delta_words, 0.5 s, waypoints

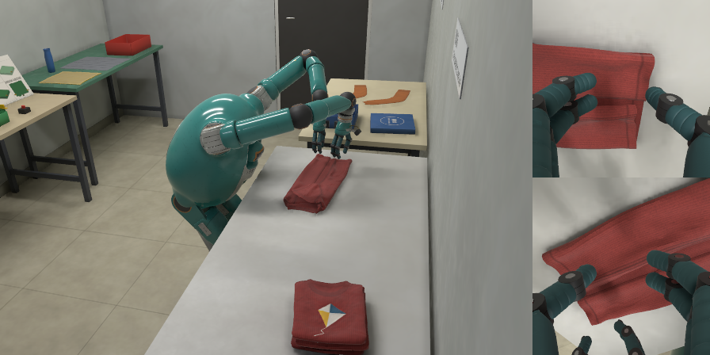R 291 901 1943, -7 100 -1, -65 -5 -76, 47, tips 0 -32 145, 12 32 147, -12 31 146. L 210 925 2056, 1 100 0, 37 0 93, 46, tips 0 32 146, 12 -31 147, -12 -31 147. Base. Camera 997, -2 46 89, 100 4 0

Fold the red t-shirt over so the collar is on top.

R right 27 down 37 away 72 tipaway 2 ccw 20 tipright 4 open 1t500500500i500500500m500500500 L down 8 close 1t500500500i500500500m500500500 B500500500
